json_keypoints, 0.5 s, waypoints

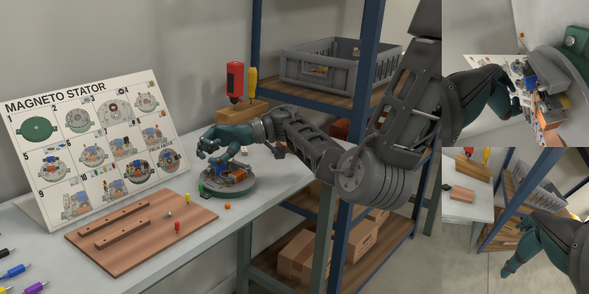R 384 -29 169, 0 0 -100, 100 1 0, 96, tips 15 -12 123, 21 106 124, 4 106 125, -13 107 122. L 400 569 76, -45 81 -37, -85 -51 -7, 5, tips 18 -33 106, 18 -61 107, 6 -43 74, -10 -40 66. Base. Camera -501 780 529, 88 -25 -41, -27 -96 1
{"right": {"points": [384.9, -29.1, 289.1, 326.4, -29.6, 169.3, 442.4, -28.7, 168.8], "thumb": [15.0, -12.0, 123.1], "index": [21.1, 105.7, 124.2], "middle": [4.0, 106.3, 125.3], "ring": [-12.5, 106.7, 121.6]}, "left": {"points": [454.9, 472.0, 120.7, 389.7, 562.6, 75.1, 411.0, 575.4, 76.9], "thumb": [17.6, -32.6, 105.9], "index": [18.3, -61.5, 107.3], "middle": [6.0, -43.4, 73.6], "ring": [-10.1, -40.1, 66.0]}, "base": [0.0, 0.0, 0.000]}

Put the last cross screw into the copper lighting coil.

{"right": {"points": [384.7, -29.0, 289.0, 326.2, -29.5, 169.3, 442.2, -28.6, 168.8]}, "left": {"points": [373.1, 555.4, 180.5, 336.1, 619.1, 85.0, 358.8, 628.9, 86.0], "thumb": [17.8, -32.3, 106.2], "index": [18.3, -61.3, 107.6], "middle": [6.5, -43.6, 74.3], "ring": [-10.1, -40.1, 66.1]}}
